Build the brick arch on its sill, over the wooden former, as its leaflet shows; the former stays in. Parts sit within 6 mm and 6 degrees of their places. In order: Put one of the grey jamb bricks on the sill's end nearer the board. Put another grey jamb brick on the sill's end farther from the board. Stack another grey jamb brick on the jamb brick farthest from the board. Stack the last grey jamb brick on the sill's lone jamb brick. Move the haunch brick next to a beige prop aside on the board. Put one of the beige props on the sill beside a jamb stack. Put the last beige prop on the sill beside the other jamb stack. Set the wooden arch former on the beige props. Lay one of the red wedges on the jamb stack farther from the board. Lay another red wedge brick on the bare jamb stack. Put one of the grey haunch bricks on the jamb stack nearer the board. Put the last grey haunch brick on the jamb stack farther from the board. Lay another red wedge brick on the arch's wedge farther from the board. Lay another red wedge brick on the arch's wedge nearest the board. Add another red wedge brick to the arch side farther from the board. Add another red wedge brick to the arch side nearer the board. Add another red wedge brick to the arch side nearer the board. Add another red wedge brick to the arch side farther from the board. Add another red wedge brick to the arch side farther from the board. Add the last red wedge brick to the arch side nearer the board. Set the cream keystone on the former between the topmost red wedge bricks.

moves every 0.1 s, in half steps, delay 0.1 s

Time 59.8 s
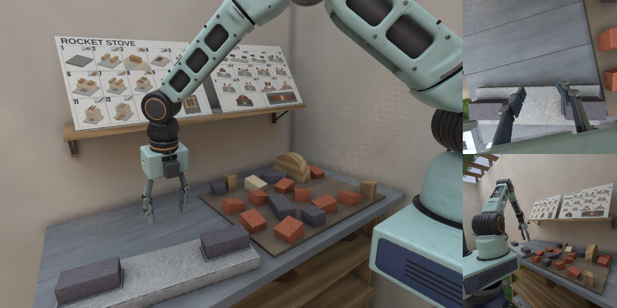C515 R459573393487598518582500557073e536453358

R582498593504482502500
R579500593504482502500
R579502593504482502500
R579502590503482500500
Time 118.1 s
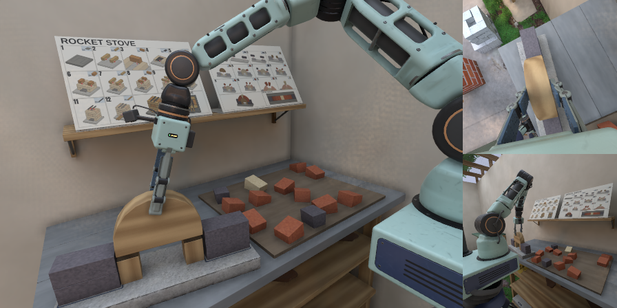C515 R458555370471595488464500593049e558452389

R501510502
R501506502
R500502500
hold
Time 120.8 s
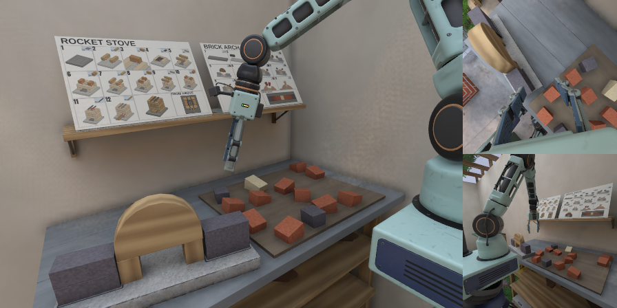C515 R501545409472596499497500600073e596438386

R582522591499530496500
R580522592502530496500
R579524590502530496500
R581524589499530496500
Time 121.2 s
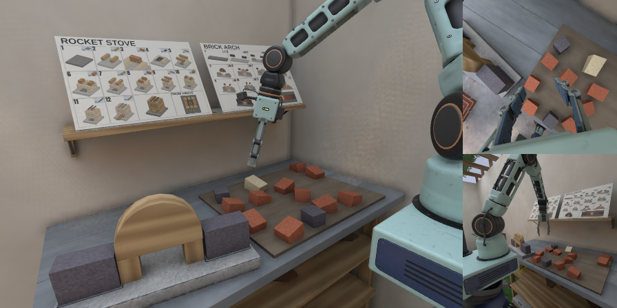C515 R519550429475597505520500598073e602438386

R581524589499530496500e522516523
R581526589502530496500e522518526
R579528590502530496500
R579528590499530496500
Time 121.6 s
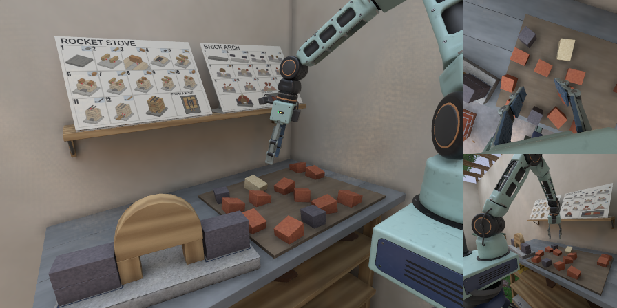C515 R537556449479597509541501591073e608442391

R578526589499530496500
R579528590500530497500
R579528588500528497500
R581530589500528497500
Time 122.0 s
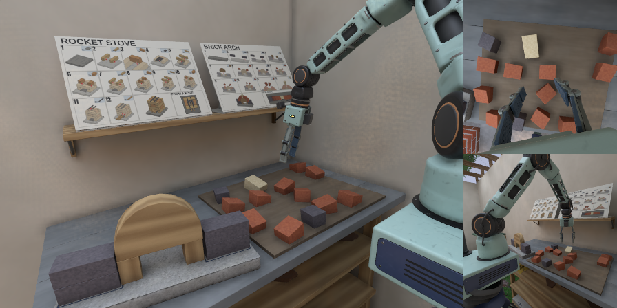C515 R555562468484598512561501579073e611448399

R579532590500528497500e514546541
R578534589500528497500e513552544
R578534589500528497500e511556543
R575536589500526497500e509562545
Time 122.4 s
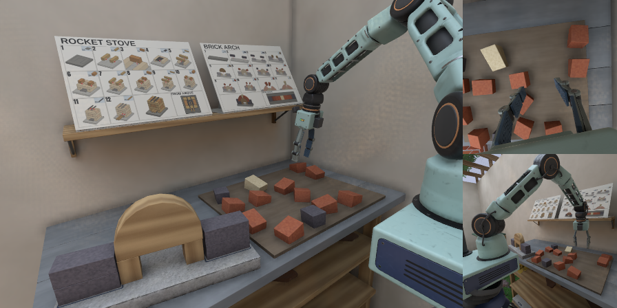C515 R573570488488598513576501565073e615459408

R570540582500522497500e505568543
R561540569500518497500e503564537
R544532552502514499500
R528524536502508499500
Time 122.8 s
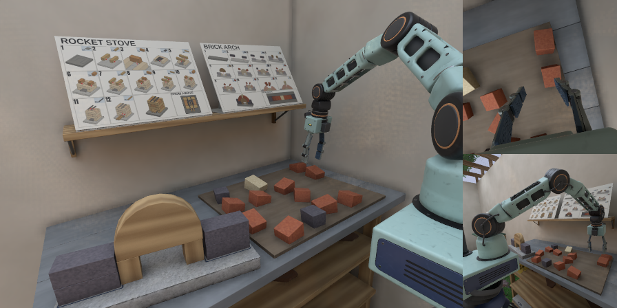C515 R589578505492599513586501550073e617474418

R517522523502504499500
R509516511
R505510506
R503504503
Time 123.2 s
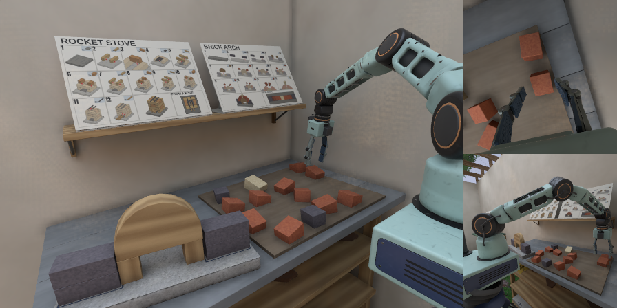C515 R593583511493599513588500547073e616481422

hold
hold
hold
hold
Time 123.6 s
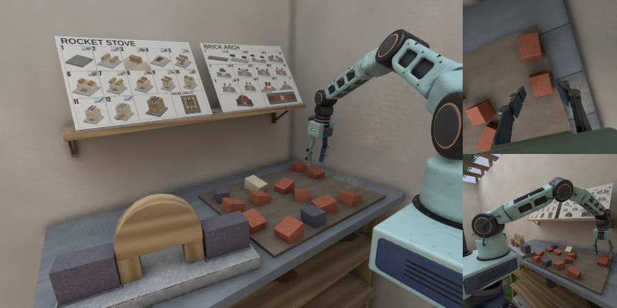C515 R593584511493599514588500547073e616481422

R501518502501502502500
R501536502500502503500
R501546502
R500542503
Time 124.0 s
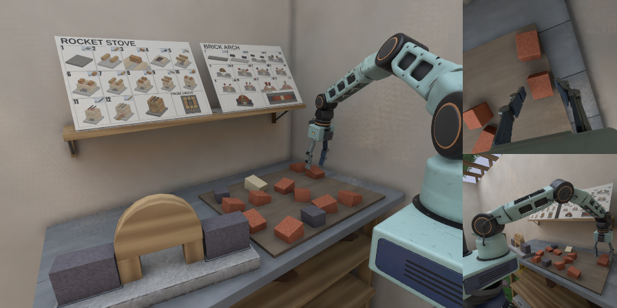C515 R594590511492599514589501546073e617485423

R500530500
R499518498
R500508500
hold
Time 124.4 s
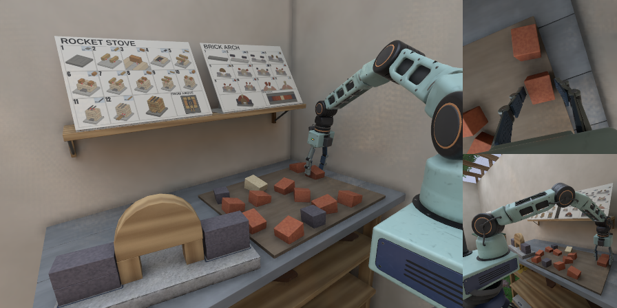C515 R594595511492599514589501546073e617487424

hold
R500500500500500500473
hold
hold
hold
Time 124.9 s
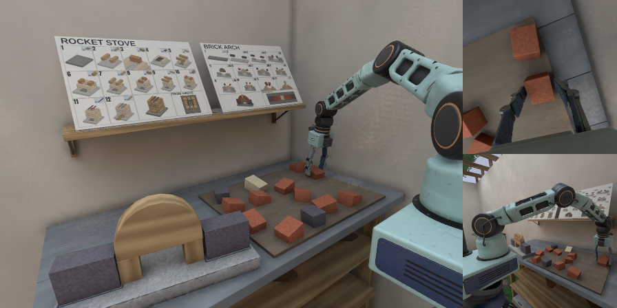C515 R594595512492599514589501546060e617488424

hold
hold
hold
hold
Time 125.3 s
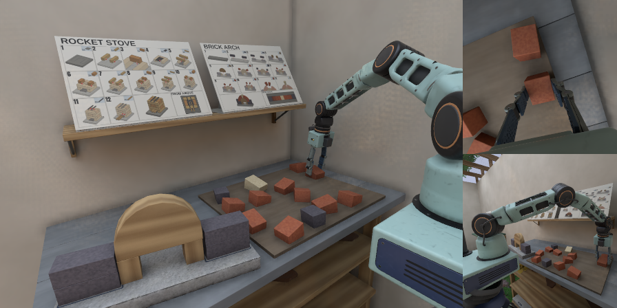C515 R594595512492599514589501546055e617488424

R500482500
R499462498
R491444492
R479436481500498500500
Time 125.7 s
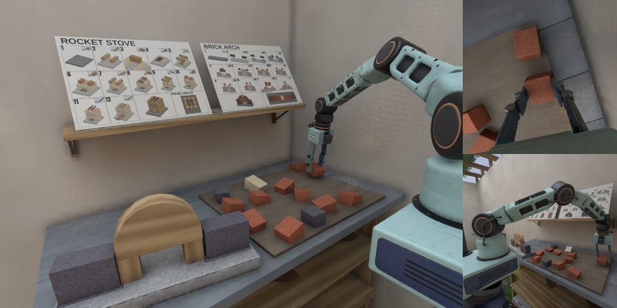C515 R593590511492599514589501546055e617485423

R458436462500494500500
R436440446500490500500e493436470
R423446437497486500500e486438468
R419450432497484500500e479442468
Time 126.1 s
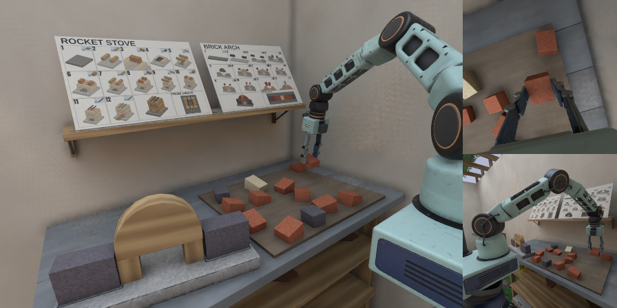C515 R580575500491599514585500552055e614469416

R414454429498482501500
R414458426498482501500
R414460426497482500500
R411464426497482500500
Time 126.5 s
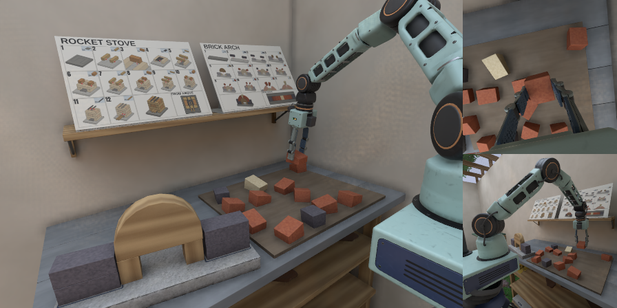C515 R562566485490599512578501563055e608457408

R411464426498482501500
R414466426498482501500
R412466427497480500500e476478478
R412468427497480500500
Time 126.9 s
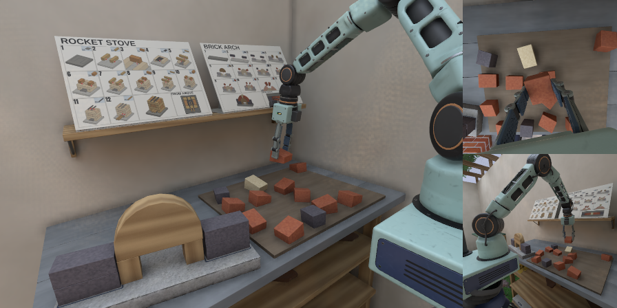C515 R544559470488599510569501572055e603451402

R412470427498480501500
R411470423498480501500
R410470424498478501500
R411470426498478501500
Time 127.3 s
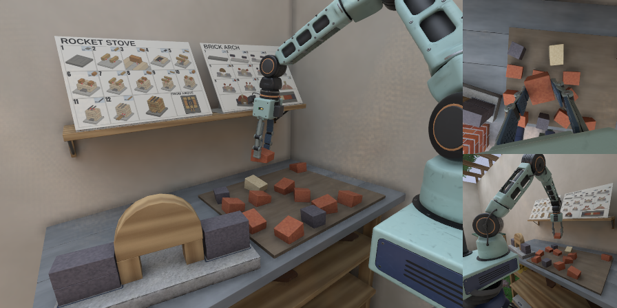C515 R525553454487599507557502582055e596446398

R413472425498480501500
R413474425498480501500e465498493
R410474424498478501500e462502495
R411476426498478501500e458504494
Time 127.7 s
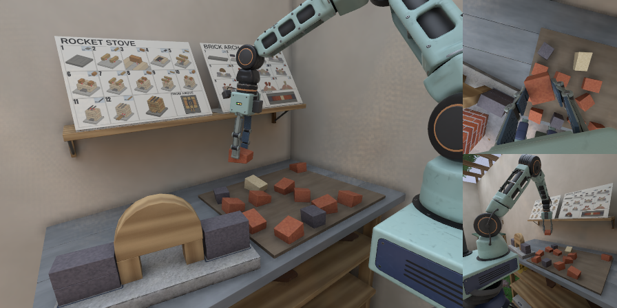C515 R505547438485599504543503590055e588445395

R411476423500478500500e455506493
R410478422501478502500e451510494
R411480423500478503500
R410480422500478503500
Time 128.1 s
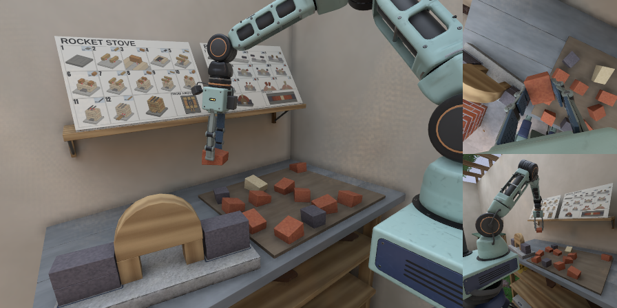C515 R485542421485599502527503596055e577446393

R413482425498478501500
R413484422498478501500
R413488422500478503500
R412490420501476502500
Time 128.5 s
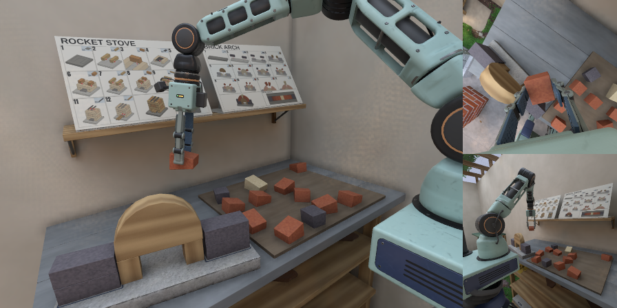C515 R466539404485599498511503599055e564451392

R412494417501476502500e426538484
R413500419500478503500
R415508418501478504500
R418516415503476503500
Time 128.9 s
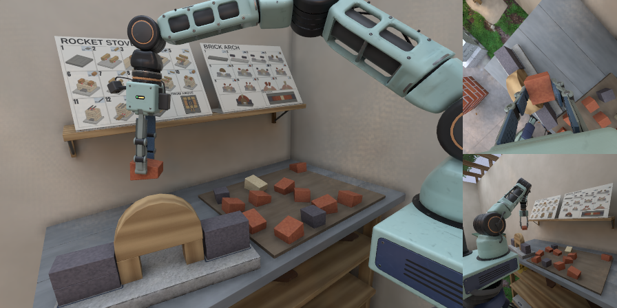C515 R446539387485599496493503600055e547459387

R422526414501476502500
R427538417501476502500
R440554423503478503500
R452566428503480503500
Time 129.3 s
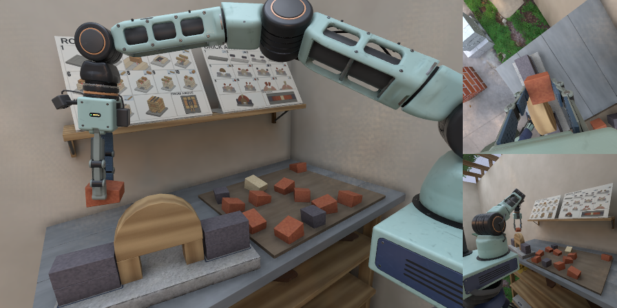C515 R430546368486599494475502597055e529471377

R470564446503484503500
R487556466501490502500
R500540482501494502500e494516505
R505528490
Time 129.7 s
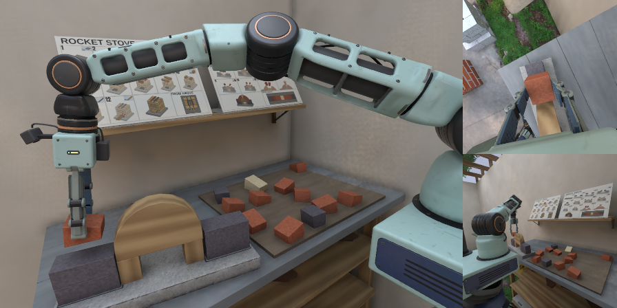C515 R424560357486599495465500594055e522480370

R505518496
R504510499
hold
hold
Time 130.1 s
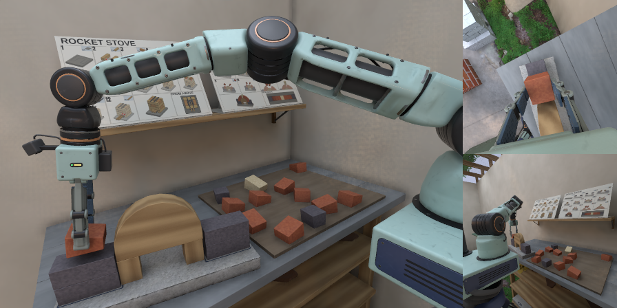C515 R425564356485599495464500593055e522481372

hold
hold
R508510504
R515518508
R515518508
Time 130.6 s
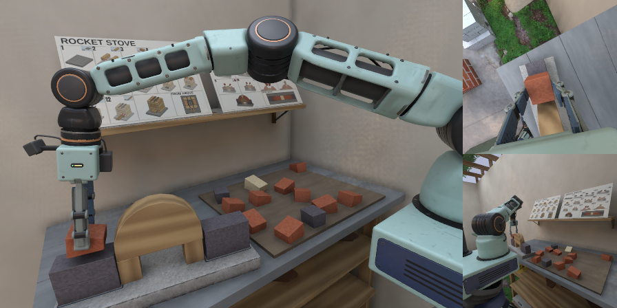C515 R425565357485599495464499593055e522481373

R510514505499498498500
R507510502
R504506502
hold
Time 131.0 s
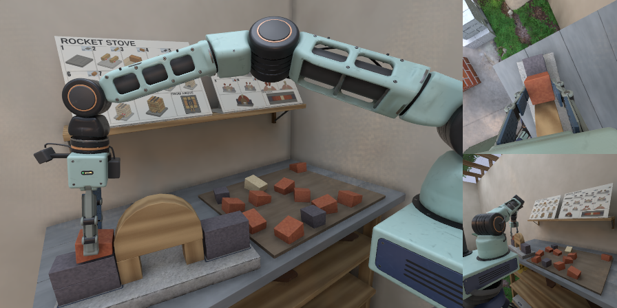C515 R428568358486599494463500593055e523481375

R500500500500500500516
hold
hold
hold
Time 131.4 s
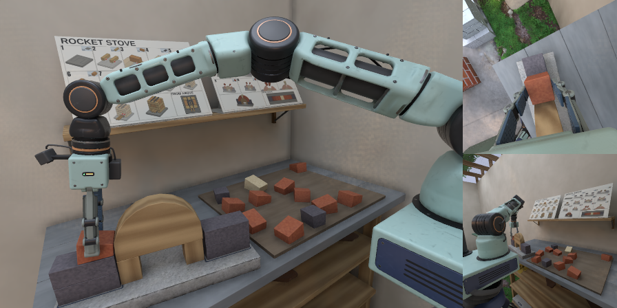C515 R428569358486599494463500593069e523481375

hold
hold
R511484504
R521464509
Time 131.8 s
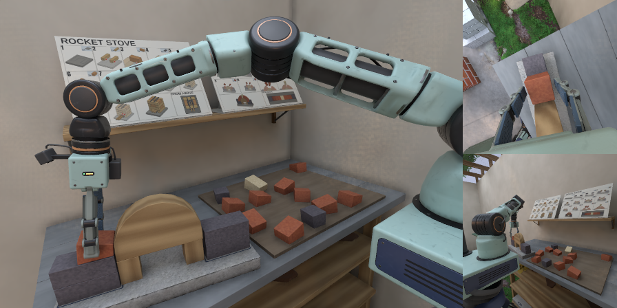C515 R428569358486599494463500593071e523481375

R527444511
R532436510
R544428512500498497503
R560424515
